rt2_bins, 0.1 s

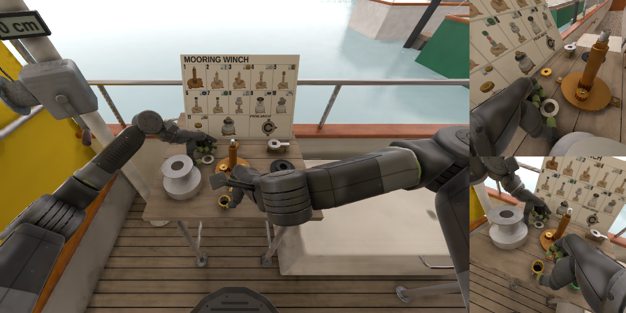R 396 14 61, 0 39 -92, 100 1 0, 29, tips 15 17 124, 15 77 126, 6 44 74, -10 40 66, -21 39 60. L 568 99 10, -32 -39 -86, -77 64 0, 31, tips 16 -15 107, 16 -79 108, 6 -44 75, -10 -40 66, -22 -40 59. Base. Head 0 38. Camera 157 1 470, 68 0 -74, 0 -100 0

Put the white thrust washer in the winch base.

0 128 128 128 128 128 128 179 128 128 128 128 128 128 128 128 128 128 128 128 128 128 128 128 128 125 128 128 128 173 128 128 128 128 128 128 128 128 128 128 128 128 128 128 128 128 128 128 128 128
